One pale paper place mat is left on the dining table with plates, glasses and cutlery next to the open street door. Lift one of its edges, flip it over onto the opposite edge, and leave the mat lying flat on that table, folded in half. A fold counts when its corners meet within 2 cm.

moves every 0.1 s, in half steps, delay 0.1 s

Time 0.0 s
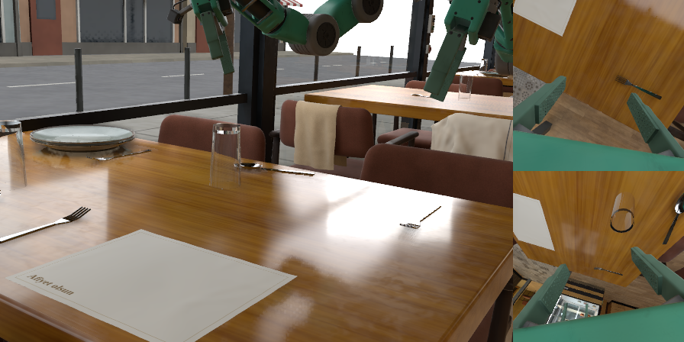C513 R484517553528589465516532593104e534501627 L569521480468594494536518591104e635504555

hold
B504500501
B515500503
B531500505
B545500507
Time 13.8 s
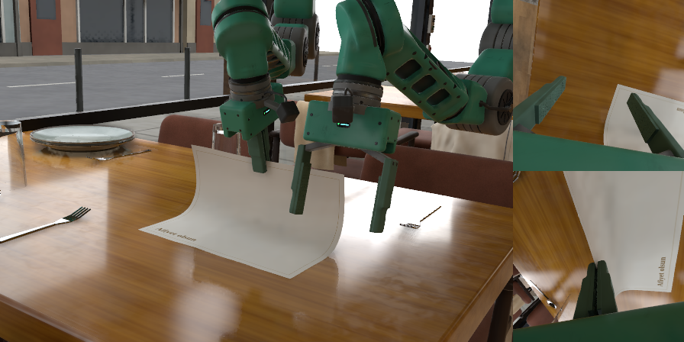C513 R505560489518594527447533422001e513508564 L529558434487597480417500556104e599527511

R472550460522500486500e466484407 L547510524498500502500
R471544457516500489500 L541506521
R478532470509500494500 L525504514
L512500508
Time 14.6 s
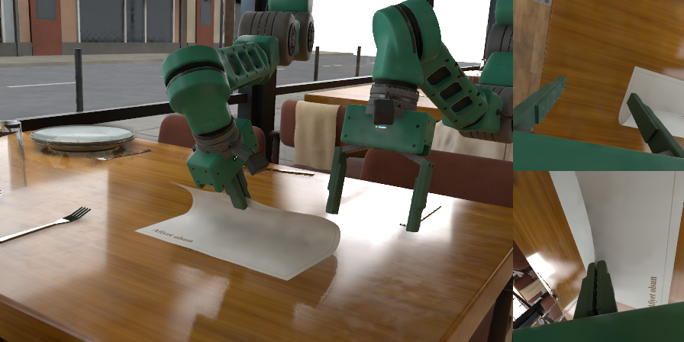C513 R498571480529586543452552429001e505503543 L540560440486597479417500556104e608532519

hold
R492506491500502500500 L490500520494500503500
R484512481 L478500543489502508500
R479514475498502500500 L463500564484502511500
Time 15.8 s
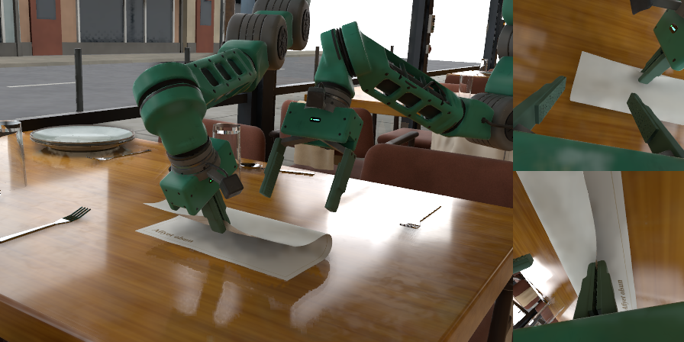C513 R490578469528588539448548429001e500505533 L515561465470585457419501558104e614537531

R486518480491500506500 L445518533493502507500
R489512486493500505500 L468508516
L489502506
L500500500500500500500
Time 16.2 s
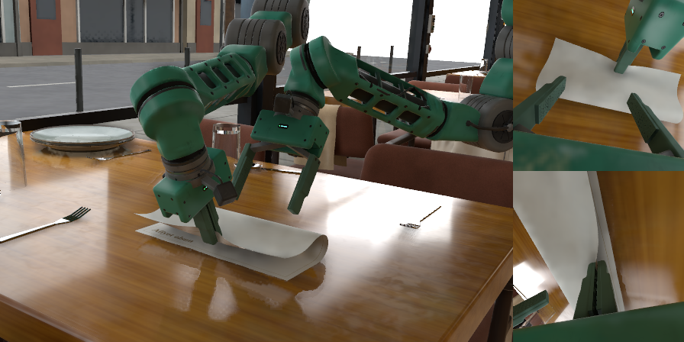C513 R487581465524591533447541426001e500507533 L503564471466582453419500558104e611538531

hold
L500500500
R500500500
L496506503
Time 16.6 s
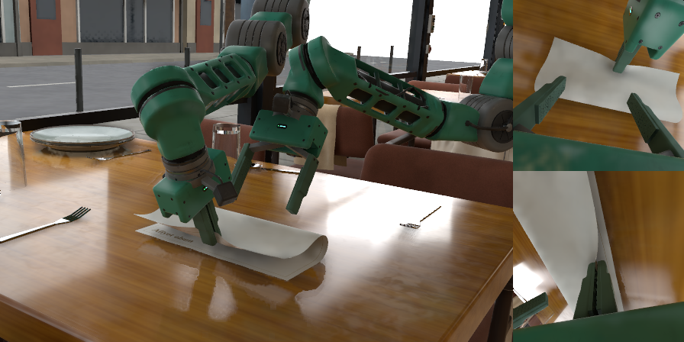C513 R487581465524591533446541426001e500507533 L503564471466582453419500558104e611538531

L489516504
L485530507
L487542508
R500500502502500500500 L494548513
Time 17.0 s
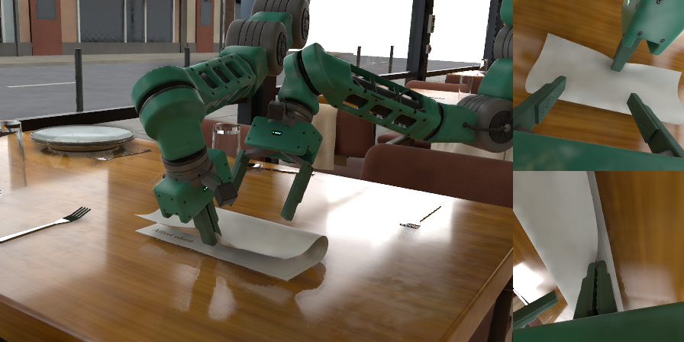C513 R487581465524591533446541426001e500507533 L501568472467582453419500558104e610538531

L501546516
L507540517
L511532516
L513522516
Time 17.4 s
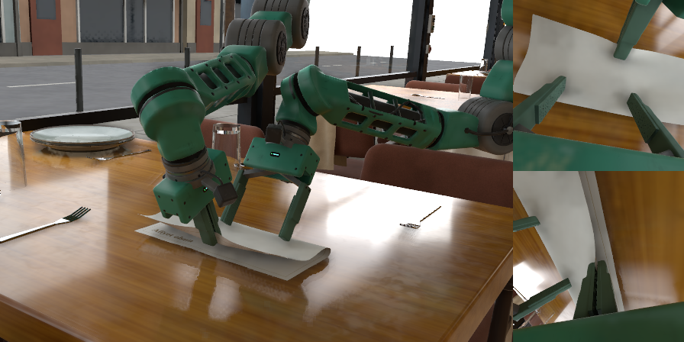C513 R487581465524591534447541426001e500507533 L501576475467582453419500558104e612539531

L511516514
R500500498500500500514 L506512509
hold
hold
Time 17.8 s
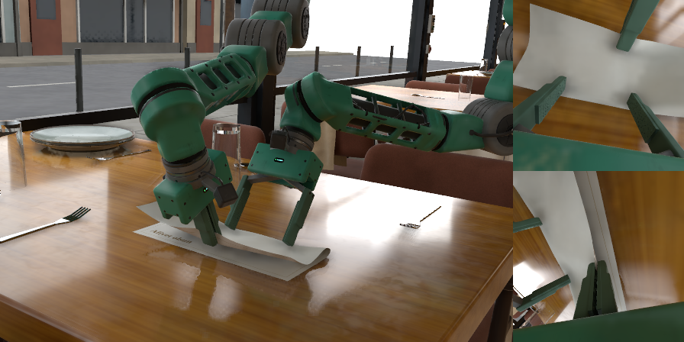C513 R487581465524591534447542426001e500507533 L503579477466581453419500558103e615540532

hold
hold
hold
R501502504
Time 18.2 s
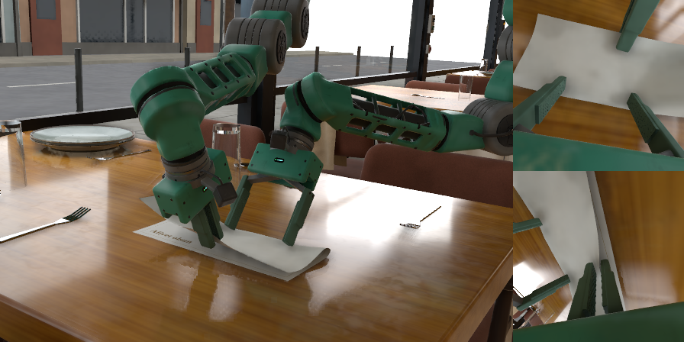C513 R487581465524591533447541426014e500507532 L503579477466581453419500558104e615540533

hold
L505510503
hold
R500496498
R497490494
